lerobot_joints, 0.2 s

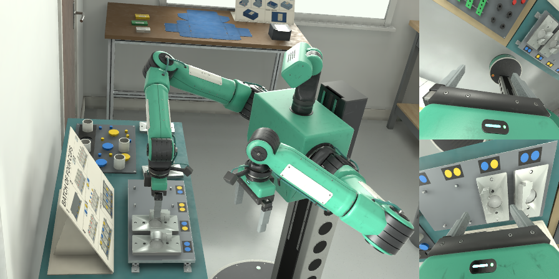R joints 112 15 -114 95 -69 72 92, 564 -1 106, 0 0 -100, 33 94 0, 96. L joints 128 65 -95 106 -66 113 -135, 474 381 336, 0 0 -100, 0 -100 0, 110. Torso joints 589. Camera 1173 1302 1228, -44 -74 -51, -89 45 12
{"right_j1.pos": 112.5, "right_j2.pos": 14.7, "right_j3.pos": -113.7, "right_j4.pos": 95.0, "right_j5.pos": -68.9, "right_j6.pos": 71.7, "right_j7.pos": 91.8, "right_grip.pos": 87, "left_j1.pos": 127.7, "left_j2.pos": 65.2, "left_j3.pos": -95.2, "left_j4.pos": 106.1, "left_j5.pos": -65.8, "left_j6.pos": 112.9, "left_j7.pos": -134.9, "left_grip.pos": 100, "t1.pos": 589.0}

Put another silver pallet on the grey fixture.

{"right_j1.pos": 115.3, "right_j2.pos": 21.3, "right_j3.pos": -115.3, "right_j4.pos": 102.5, "right_j5.pos": -69.2, "right_j6.pos": 71.1, "right_j7.pos": 91.8, "right_grip.pos": 87, "left_j1.pos": 127.7, "left_j2.pos": 65.2, "left_j3.pos": -95.3, "left_j4.pos": 106.1, "left_j5.pos": -65.8, "left_j6.pos": 112.9, "left_j7.pos": -134.9, "left_grip.pos": 100, "t1.pos": 589.0}
